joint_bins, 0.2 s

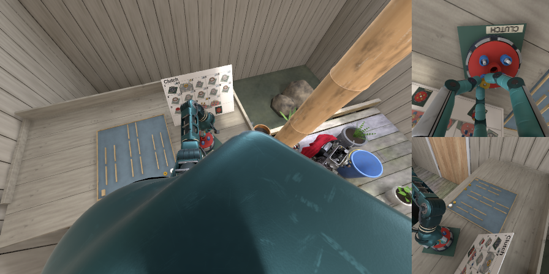R joints 49 30 59 -40 -85 -93, 339 -400 96, 0 0 -100, 68 73 0, 12, tips 0 -7 151, 16 9 151, -16 9 152. Torso joints 830. Base. Head -53 63. Camera 69 -51 885, 28 -36 -89, -79 -61 0

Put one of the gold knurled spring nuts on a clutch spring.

126 127 129 128 127 129 0 128 128 128 135 130 131 120 130 132 128 128 128 128 128 128
